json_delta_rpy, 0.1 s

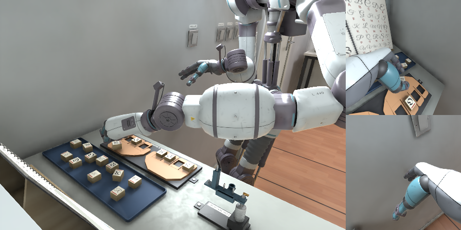R 335 -85 145, 82 -3 -58, -4 -100 0, 119, tips 21 -14 152, 30 130 154, 6 130 155. L 676 287 65, 13 -69 -71, -98 -19 0, 21, tips 21 -29 153, 22 -87 155, 9 -54 92. Base. Camera 684 1030 474, -23 -88 -41, -97 23 4

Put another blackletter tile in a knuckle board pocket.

{"left": {"position": {"x": -0.2, "y": -0.3, "z": -0.4}, "rotation": {"roll": -0.3, "pitch": 0.0, "yaw": -0.5}, "grip": 0.17}}
